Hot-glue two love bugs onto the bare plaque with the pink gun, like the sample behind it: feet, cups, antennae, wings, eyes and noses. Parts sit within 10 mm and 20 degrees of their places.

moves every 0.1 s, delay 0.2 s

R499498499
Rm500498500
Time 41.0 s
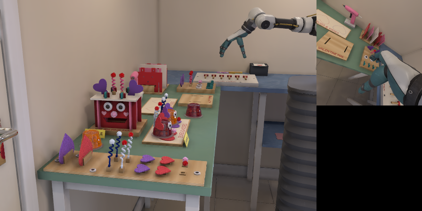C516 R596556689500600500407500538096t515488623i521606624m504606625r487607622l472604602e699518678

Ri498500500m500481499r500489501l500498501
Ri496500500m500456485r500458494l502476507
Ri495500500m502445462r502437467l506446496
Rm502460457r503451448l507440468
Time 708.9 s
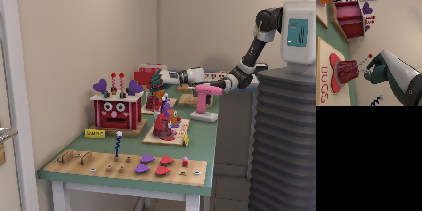C516 R491587626418553522447446434007t515531625i516560625m507544570r490541562l478540556e606582679

Rm499500502r500500502l500500502
Ri500501500l500500501
Rl500500501
hold
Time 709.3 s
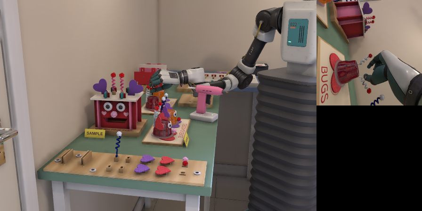C516 R491587626418553522447446434011t515529625i515564625m506544573r490541565l478539559e606582679

hold
Rm500499501
hold
R504497499t501499500i500501500
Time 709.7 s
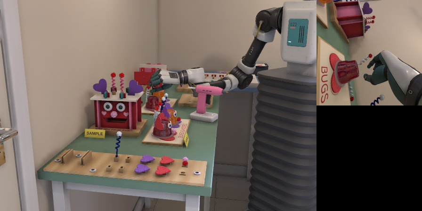C516 R491587626418553522447446434011t515529625i515565625m506544574r490541565l478539559e606582679

R512491497
R520485495500501500500t500499500
R523479495500502499500
R519480498498504497500
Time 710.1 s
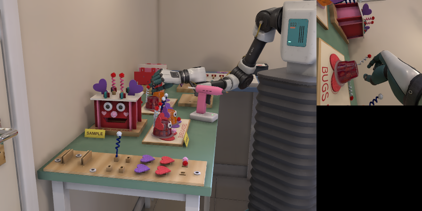C516 R493585626418553522447446435011t515528625i516565625m506543575r490541565l478539559e607582680

R506485505495509493500
R493494512491514488500
R483501517489519481500
R476506518489523476500
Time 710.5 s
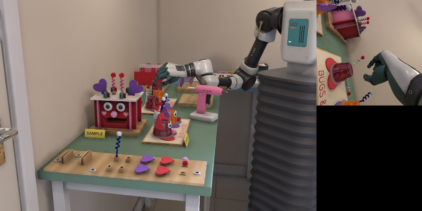C516 R499579626423559526439446441012t515528625i516565625m506543575r490541565l478539559e610584678

R466509516489526475500
R459512514488528476500
R459516514485529480500
R465517515481529482500
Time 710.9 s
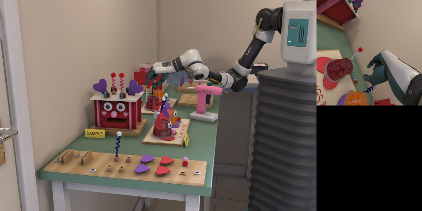C516 R487584634458584534410465476012t515528625i516565625m506543575r490541565l478539559e591583664

R475518516480530484500
R482514516480529485500
R487510513483529485500
R489504510486526486500
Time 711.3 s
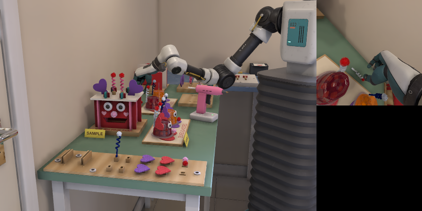C516 R478591639487596523402484514012t515528625i516565625m506543575r490541565l478539559e579577656

R492500505490520489500
R496499503494513493500
R500498501498507496500
hold
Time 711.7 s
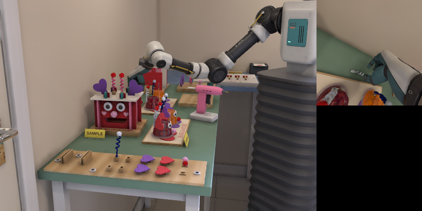C516 R474594642510599505411506545012t515528625i516565625m506543575r490541565l478539559e567568649

hold
hold
R501501500500498501500
R502510500500494501500
R504520500500490500500
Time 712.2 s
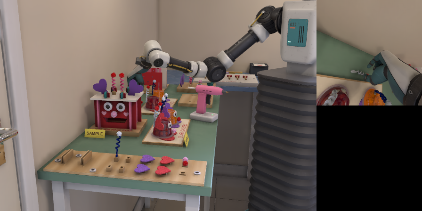C516 R475594642511599505413508548012t515528625i516565625m506543575r490541565l478539559e566567648

R505526500500491500500
R505526500500493500500
R504520500
R503513501
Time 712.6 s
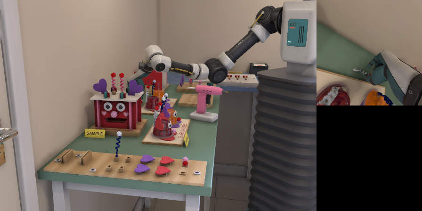C516 R475600642511599506408508539012t515528625i516565625m506543575r490541565l478539559e569570651

R502505500
hold
R502501500
Ri499502501
